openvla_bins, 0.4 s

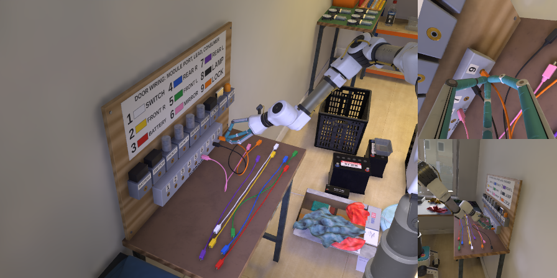R 82 -7 1628, -68 32 66, 57 80 20, 0, tips 0 -5 200, 6 4 200, -5 4 201. Base. Camera 1025, 0 -82 -58

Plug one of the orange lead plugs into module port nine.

124 126 131 128 128 128 64 128 150 117 102 112 111 155 111 111 128 128 128
